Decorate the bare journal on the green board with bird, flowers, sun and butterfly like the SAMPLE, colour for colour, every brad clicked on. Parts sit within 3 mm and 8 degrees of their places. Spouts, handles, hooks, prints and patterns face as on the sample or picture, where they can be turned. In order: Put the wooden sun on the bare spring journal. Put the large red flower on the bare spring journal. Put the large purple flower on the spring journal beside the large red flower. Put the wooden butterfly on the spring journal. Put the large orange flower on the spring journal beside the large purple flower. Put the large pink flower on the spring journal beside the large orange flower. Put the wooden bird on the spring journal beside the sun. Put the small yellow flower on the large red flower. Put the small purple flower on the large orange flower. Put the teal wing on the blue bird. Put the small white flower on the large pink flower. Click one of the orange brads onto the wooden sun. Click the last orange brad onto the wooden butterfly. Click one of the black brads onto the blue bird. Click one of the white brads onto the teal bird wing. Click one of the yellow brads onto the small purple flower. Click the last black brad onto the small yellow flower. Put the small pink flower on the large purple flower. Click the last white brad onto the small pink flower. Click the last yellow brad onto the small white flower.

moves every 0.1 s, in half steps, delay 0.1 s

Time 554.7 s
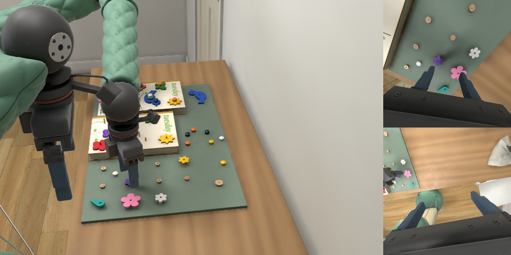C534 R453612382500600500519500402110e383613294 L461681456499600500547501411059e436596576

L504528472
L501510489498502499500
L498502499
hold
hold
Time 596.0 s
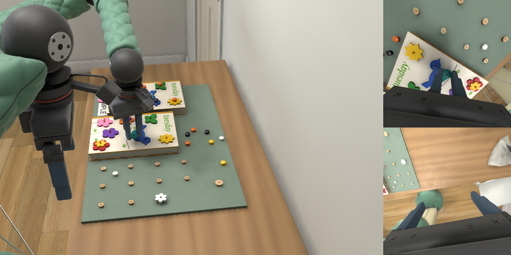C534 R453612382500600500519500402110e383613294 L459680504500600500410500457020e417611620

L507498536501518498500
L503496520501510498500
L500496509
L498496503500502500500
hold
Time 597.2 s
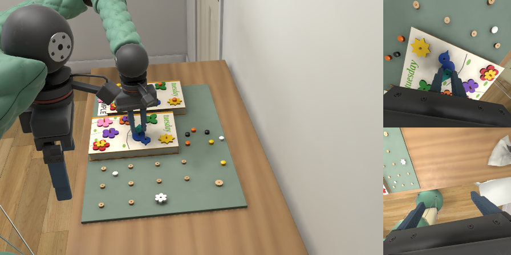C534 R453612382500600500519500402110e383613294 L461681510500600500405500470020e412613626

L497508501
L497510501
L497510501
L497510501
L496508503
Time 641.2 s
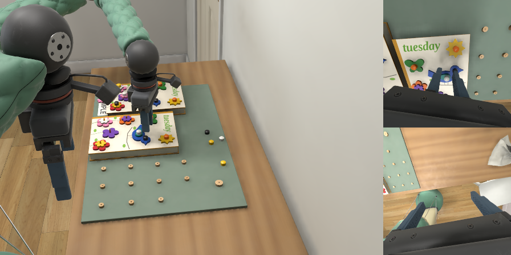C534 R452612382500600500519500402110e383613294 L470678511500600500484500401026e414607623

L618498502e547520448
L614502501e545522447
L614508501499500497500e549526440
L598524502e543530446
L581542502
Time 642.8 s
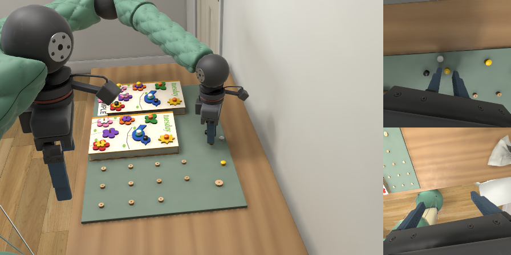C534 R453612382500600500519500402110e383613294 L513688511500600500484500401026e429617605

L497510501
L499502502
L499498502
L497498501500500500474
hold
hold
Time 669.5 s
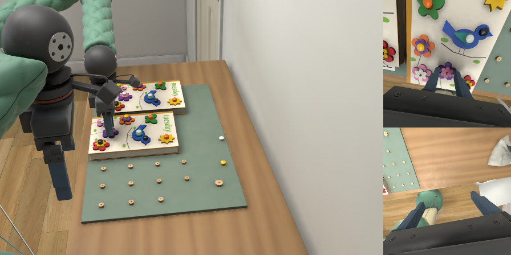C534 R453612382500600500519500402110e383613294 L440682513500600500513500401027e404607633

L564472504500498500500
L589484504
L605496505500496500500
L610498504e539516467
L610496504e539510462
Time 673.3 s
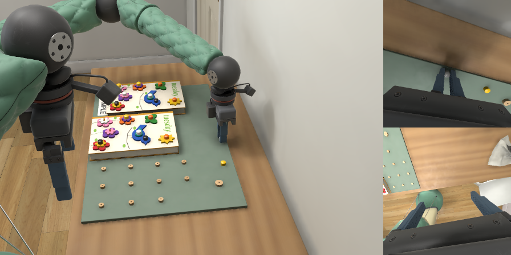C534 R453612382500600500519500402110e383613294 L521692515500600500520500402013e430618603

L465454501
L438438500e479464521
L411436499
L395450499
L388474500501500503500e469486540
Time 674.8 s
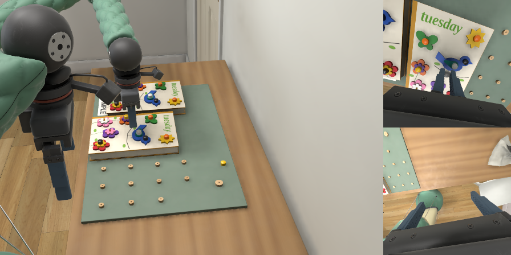C534 R452612382500600500519500402110e383613294 L454678514501600500520500402013e406604629

L434500500
L459508500
L479510500
L493508501
hold
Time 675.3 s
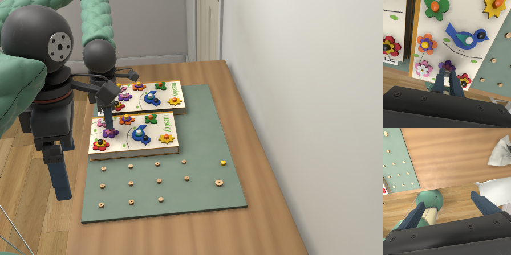C534 R452612382500600500519500402110e383613294 L440679513500600500520500402013e403604632

L497498501
hold
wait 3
L498500503
L498504503
L499506502
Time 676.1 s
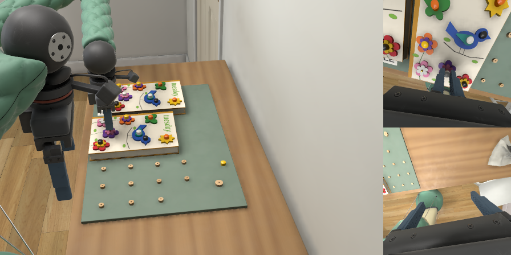C534 R453612382500600500519500402110e383613294 L439680514500600500520500402013e403604632

L497506501
L497506501
L497506501
hold
hold
hold
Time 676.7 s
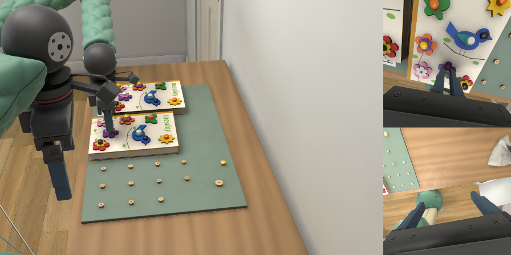C534 R452612382500600500519500402110e383613294 L440681514500600500520500402013e403605632

L497502501
hold
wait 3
L497504501
L497512501
L497516501
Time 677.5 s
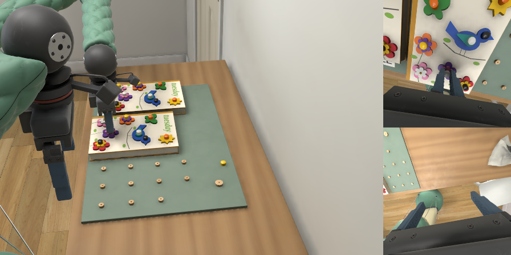C534 R453612382500600500519500402110e383613294 L440682514500600500520500402013e404605632

L497520501
L497522501
hold
hold
L497512501
L497504501
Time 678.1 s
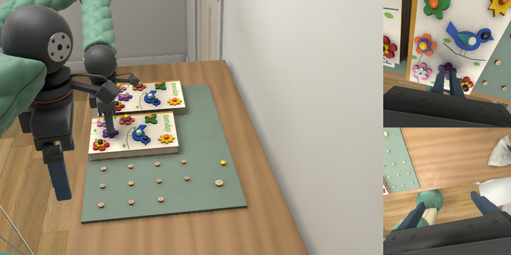C534 R452612382500600500519500402110e383613294 L440683514500600500520500402013e404606632

L497500501
L496496500
L496494500
hold
hold
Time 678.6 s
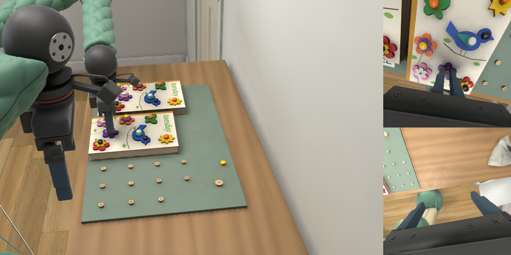C534 R453612382500600500519500402110e383613294 L440683514500600500520500402013e404606632

L497496501
hold
hold
hold
L499498502
hold
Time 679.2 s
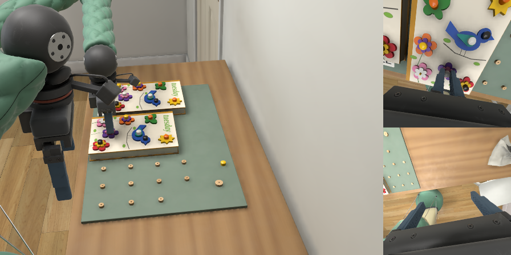C534 R453612382500600500519500402110e383613294 L440683514500600500520500402013e404606633

hold
hold
L497498501500500500510
L497498501500500500508
hold
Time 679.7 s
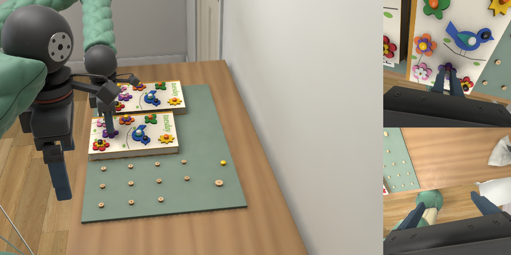C534 R453612382500600500519500402110e383613294 L440683514500600500520500402015e404606633

hold
L499494502
L499482502
L503474499500500500505
L523476492
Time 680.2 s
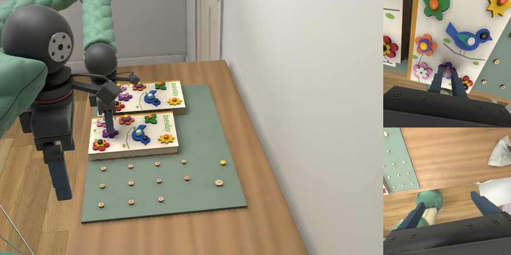C534 R453612382500600500519500402110e383613294 L440681514500600500520500402021e404606633

L547484485
L576490474
L595496468e551504448
L609498464e556504440
L606498465499500497500e555508439
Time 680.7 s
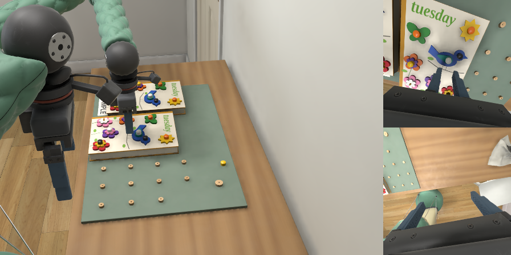C534 R453612382500600500519500402110e383613294 L457678507499600500520500402026e411605625

L607498463e556516437
L610496463e557514431
L611498465e554514427
L611496465e553516424
L609498464e553520422
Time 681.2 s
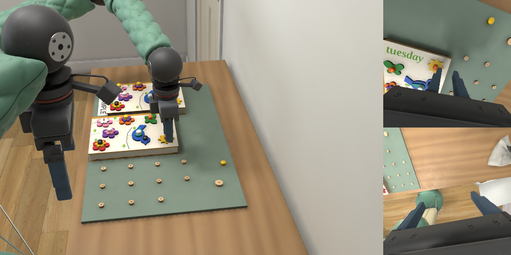C534 R453612382500600500519500402110e383613294 L486678498500600500520500402026e423606609

L607498463e552522419
L606504465e552528415
L603514468e547530416
L585534474
L564542480
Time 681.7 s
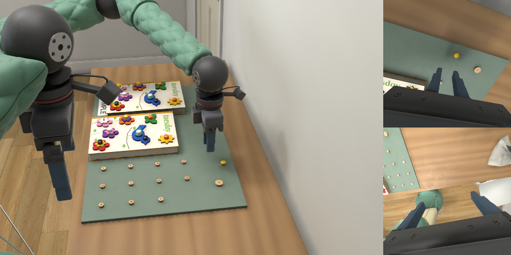C534 R453612382500600500519500402110e383613294 L513680489499600500520500402026e435611590

L538536489
L518518496
L504504500
hold
hold
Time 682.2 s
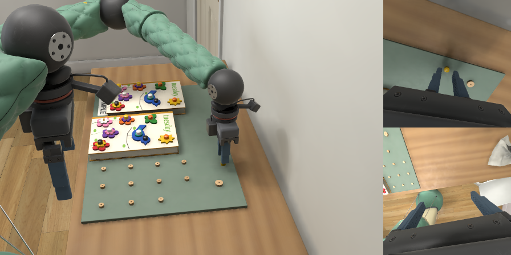C534 R453612382500600500519500402110e383613294 L520687486500600500520500402026e439616583

hold
hold
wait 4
L499506502
L499516502
L498520503
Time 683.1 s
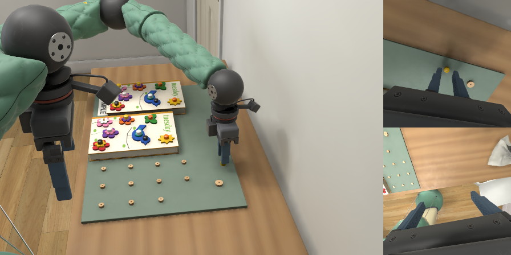C534 R453612382500600500519500402110e383613294 L520687486500600500520500402026e439617583

L498516503
L497510501
hold
L497498501
L499496502500500500474
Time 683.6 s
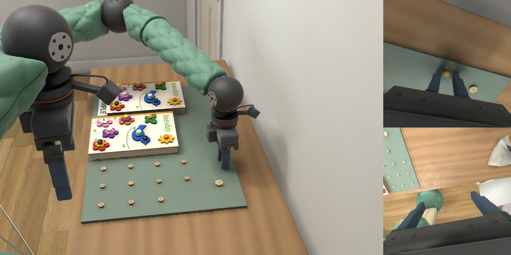C534 R453612382500600500519500402110e383613294 L520692486500600500520500402026e439619583

hold
hold
hold
L496496503
L494486503
L487472507e500488496
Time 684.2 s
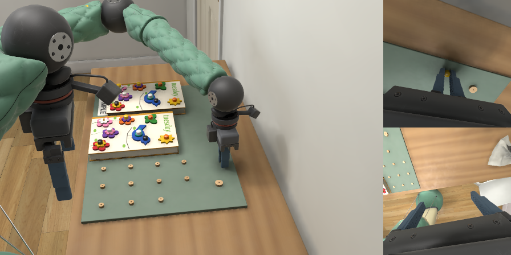C534 R453612382500600500519500402110e383613294 L520692486500600500520500402013e439619583

L466450516e489474517
L441434529e479468538
L416440540e467468559
L401456546e462476568
L395478549e460488572
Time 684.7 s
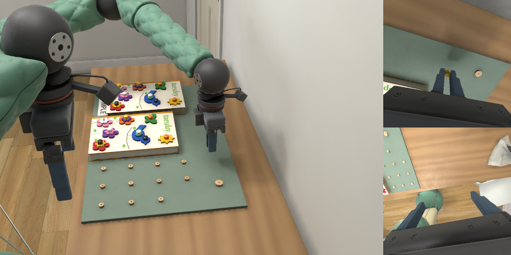C534 R452612382500600500519500402110e383613294 L510680491501600500520500402013e434611593

L394490551e458494571
L395498549e458498568
L395498549e455496564
L395498549
L392498550
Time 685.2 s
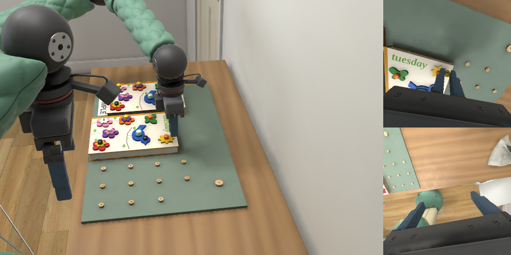C534 R453612382500600500519500402110e383613294 L484678504501600500520500402013e421606613

L393498548
L393498548e446498559
L396498547
L395498549
L398498548
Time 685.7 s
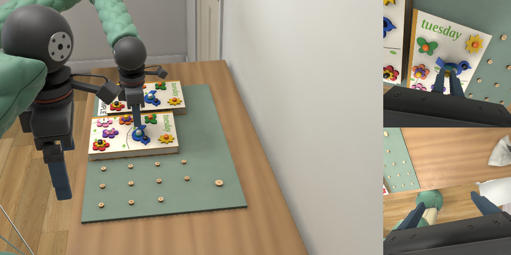C534 R452612382500600500519500402110e383613294 L457678516501600500520500402013e406605631

L404498545
L420500538e453506540
L438502530e463502530
L461506517
L479510509
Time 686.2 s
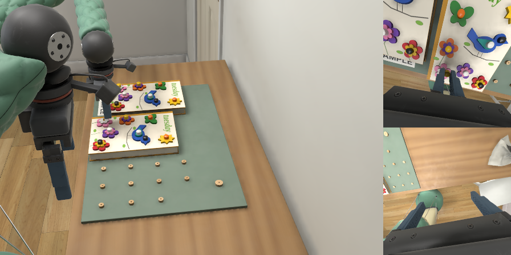C534 R452612382500600500519500402110e383613294 L435678526501600500520500402013e391606643

hold
L496500503
hold
hold
L499498502
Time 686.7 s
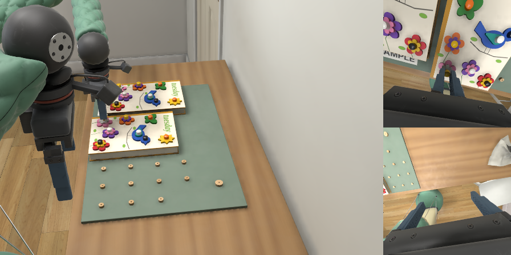C534 R453612382500600500519500402110e383613294 L433679527500600500520500402013e389607645

hold
hold
hold
L497500501
L498502503
L498504503
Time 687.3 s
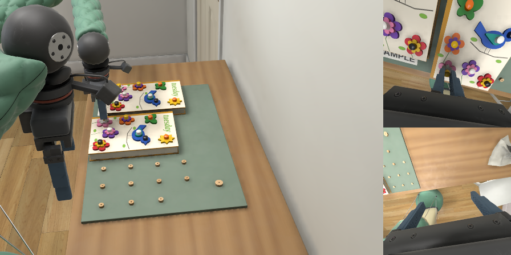C534 R453612382500600500519500402110e383613294 L433680528500600500520500402013e389607645

L499506502
L497508501
L499508502
L499506502
hold
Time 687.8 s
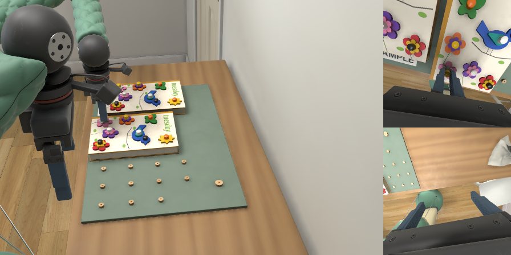C534 R453612382500600500519500402110e383613294 L433682528500600500520500402013e390609645

hold
L499506502
L497512501
L499518502
L499522502
hold
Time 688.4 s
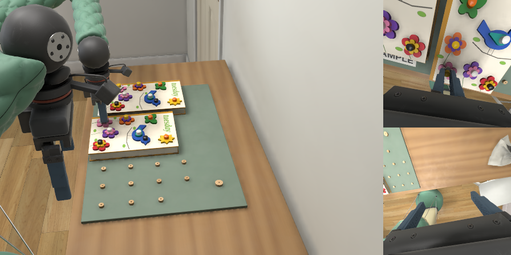C534 R452612382500600500519500402110e383613294 L433682528500600500520500402013e390609645

hold
L499512502
L499506502
L499500502
L499496502
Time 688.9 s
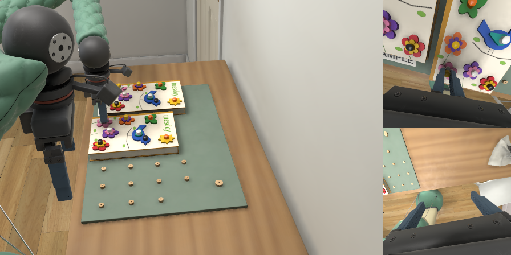C534 R453612382500600500519500402110e383613294 L433683528500600500520500402013e390609645

hold
L499494502
hold
hold
L497498501
hold
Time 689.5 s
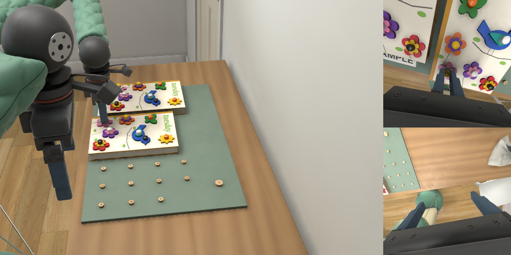C534 R453612382500600500519500402110e383613294 L433682528500600500520500402013e390609645

hold
hold
L497498501500500500510
L497498501500500500508
hold
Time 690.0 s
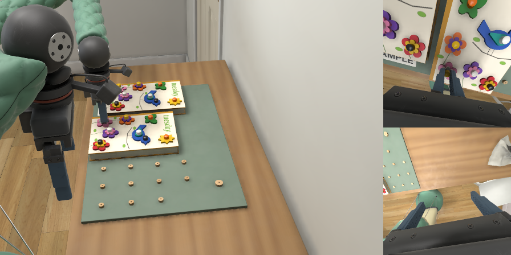C534 R453612382500600500519500402110e383613294 L433683528500600500520500402019e390609645

hold
L499494502
L499484502
L505468498
L517450494
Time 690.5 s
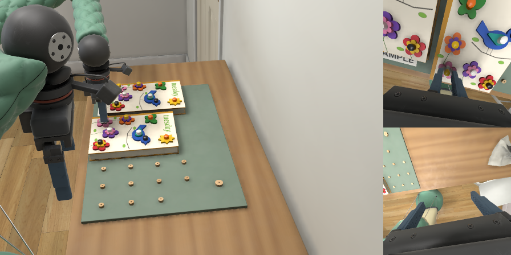C534 R453612382500600500519500402110e383613294 L433681528500600500520500402021e390609645

L535434487500500500540
L558428477500500500540e531464465
L577426472500500500540
L583426470500500500540
L575428473500500500540
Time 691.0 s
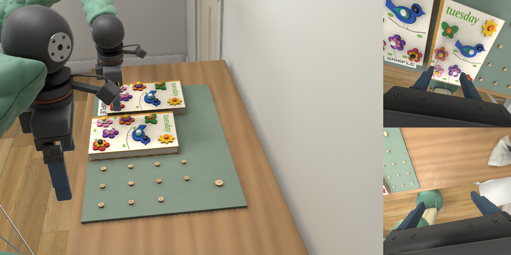C534 R453612382500600500519500402110e383614294 L447664522500600500520500402073e395601639

L557432479500500500527
L540440486e522474469
L523456492
L511476497
L502490501
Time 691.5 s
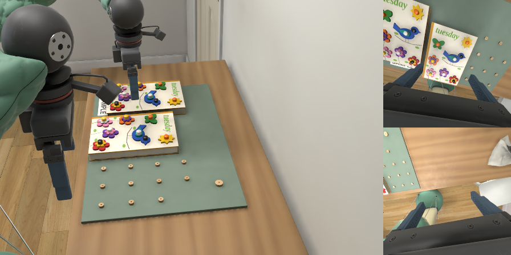C534 R453612382500600500519500402110e383613294 L459650518499600500520500402110e401594630

hold
hold
hold
L497498501
hold
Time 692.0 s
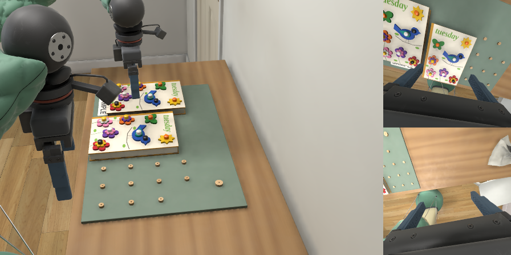C534 R453612382500600500519500402110e383613294 L459649518500600500520500402110e401593630

hold
hold
hold
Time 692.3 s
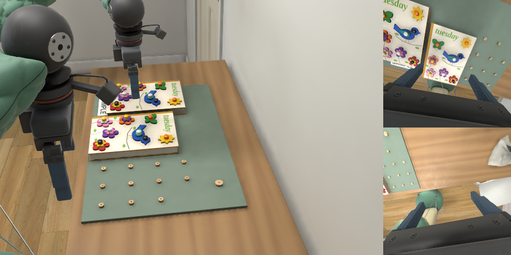C534 R453612382500600500519500402110e383613294 L459649518500600500520500402110e401593630

hold
L496498503
hold
hold
hold
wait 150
done
